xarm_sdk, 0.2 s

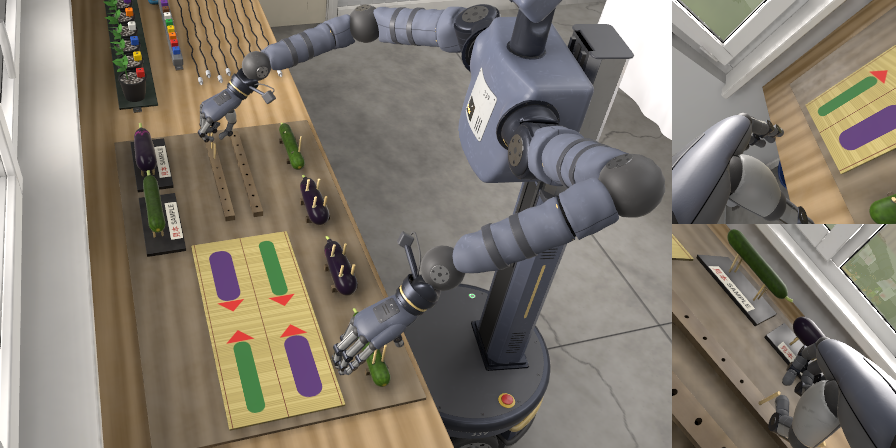R 699 -277 842, 13 3 -99, 88 46 13, 5, tips 18 33 106, 18 61 108, 6 43 74, -10 40 66, -21 39 59. L 430 511 973, 0 0 -100, -97 -22 0, 96, tips 15 12 123, 21 -106 124, 4 -106 125, -13 -107 122, -28 -104 102. Base. Camera 653 1295 2042, -13 -71 -69, -99 12 6
right.set_servo_cartesian([698.6, -277.2, 842.0, 172.5, 1.9, 117.1])
right.set_gripper_position(42)
right.move_thumb(17.6, 32.5, 106.1)
right.move_index(18.1, 61.4, 108.2)
right.move_middle(6.4, 43.2, 74.4)
right.move_ring(-9.6, 40.0, 65.7)
right.move_little(-21.2, 39.1, 59.3)
left.set_servo_cartesian([430.0, 510.8, 972.8, -179.9, 0.2, -77.1])
left.set_gripper_position(850)
left.move_thumb(15.0, 12.0, 123.1)
left.move_index(21.1, -105.7, 124.2)
left.move_middle(4.0, -106.2, 125.3)
left.move_ring(-12.5, -106.9, 121.5)
left.move_little(-28.2, -104.4, 102.2)
base.move(0.0, 0.0, 0.0)

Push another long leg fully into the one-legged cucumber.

right.set_servo_cartesian([705.1, -278.0, 825.2, 172.1, 1.9, 115.9])
right.move_thumb(17.6, 32.5, 106.4)
right.move_index(18.1, 61.2, 108.2)
right.move_middle(6.4, 43.1, 74.4)
right.move_ring(-9.7, 39.9, 65.7)
right.move_little(-21.2, 38.9, 58.4)
left.set_servo_cartesian([429.7, 510.4, 972.9, -179.9, 0.2, -77.1])
